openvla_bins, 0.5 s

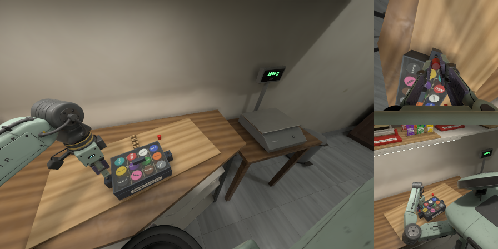R -302 166 453, 0 77 64, -75 -42 51, 18. Base. Camera 1349, 0 -77 -64

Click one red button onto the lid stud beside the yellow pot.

126 145 138 128 127 127 0 128 128 128
